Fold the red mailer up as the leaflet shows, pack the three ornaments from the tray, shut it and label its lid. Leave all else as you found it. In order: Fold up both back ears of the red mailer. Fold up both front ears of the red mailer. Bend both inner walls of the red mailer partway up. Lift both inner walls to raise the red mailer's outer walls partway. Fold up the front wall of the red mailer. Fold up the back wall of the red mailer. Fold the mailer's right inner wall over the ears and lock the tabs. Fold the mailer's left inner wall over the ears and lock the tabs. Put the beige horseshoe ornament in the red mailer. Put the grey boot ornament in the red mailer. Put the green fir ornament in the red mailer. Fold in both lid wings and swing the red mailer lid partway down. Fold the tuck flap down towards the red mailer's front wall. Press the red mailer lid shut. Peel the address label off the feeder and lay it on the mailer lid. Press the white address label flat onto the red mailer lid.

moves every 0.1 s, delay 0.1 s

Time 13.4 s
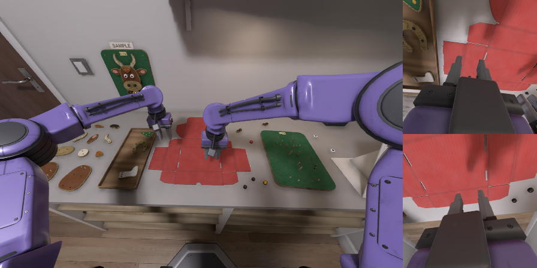C545 R512620336496600500600504499035e559520281 L457621365506600499600494498035e405555296 E500545

R538508548 L501512517
R538508548500501501500
R538508548500501501500
R537507546501501502500
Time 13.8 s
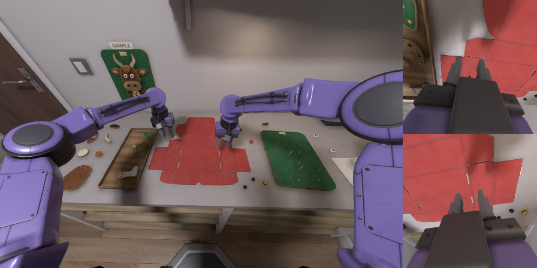C545 R526623354494600499600506498035e567528289 L458625371507600499600493498035e410560300 E500545

R532507539
R523505530
R513502517
hold
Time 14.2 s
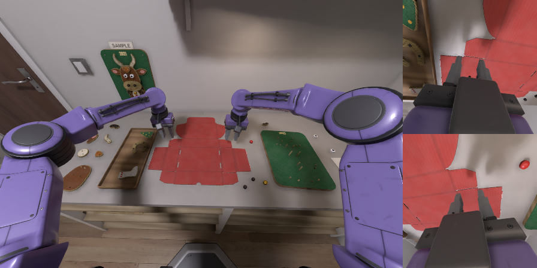C545 R537626368492600500600508497035e570537295 L458625371507600499600493498035e409560300 E500545

hold
R499500500500500500500
hold
R500500500
